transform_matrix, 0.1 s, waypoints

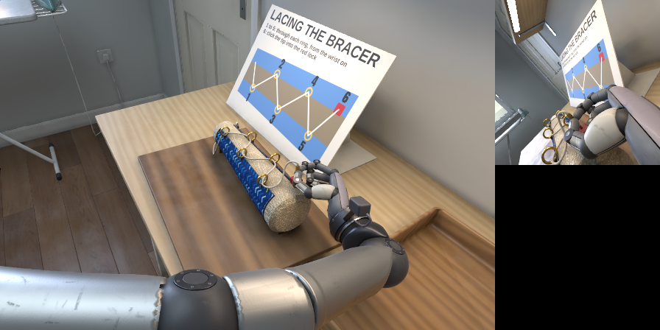R 576 -215 125, -33 94 4, 95 33 1, 0, tips 15 35 90, 16 48 92, 5 37 54, -8 36 48. Base. Camera 210 -491 509, 52 57 -63, 74 -67 1
matrix: 0.007 0.945 -0.326 0.576 -0.039 0.326 0.945 -0.215 0.999 0.006 0.040 0.125; gripper: 0.000; thumb: 0.015 0.035 0.090; index: 0.016 0.048 0.092; middle: 0.005 0.037 0.054; ring: -0.008 0.036 0.048
base: 0.000 0.000 0.000

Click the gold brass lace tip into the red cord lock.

matrix: 0.007 0.947 -0.322 0.576 -0.043 0.322 0.946 -0.215 0.999 0.007 0.042 0.120; gripper: 0.001; thumb: 0.016 0.047 0.082; index: 0.018 0.038 0.086; middle: 0.005 0.038 0.052; ring: -0.009 0.036 0.048
